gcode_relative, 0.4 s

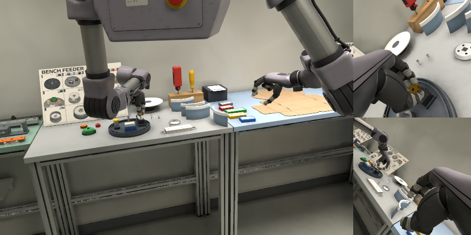R 430 -220 178, 25 51 -83, 37 74 56, 40, tips 15 19 124, 23 74 126, 5 75 125, -11 40 66, -27 38 60. L 481 314 78, 1 1 -100, -99 -17 -1, 18, tips 15 -31 124, 22 -63 125, 5 -65 125, -12 -43 56, -28 -40 50. Base. Camera -702 -228 503, 90 28 -34, 28 -96 -6

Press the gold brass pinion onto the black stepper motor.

T1 G91 G1 X0.0 Y0.0 Z0.0 A0.0 B0.0 C0.0 S40.6
T2 G91 G1 X-0.9 Y0.0 Z-6.7 A0.7 B-0.8 C0.0 S2.7
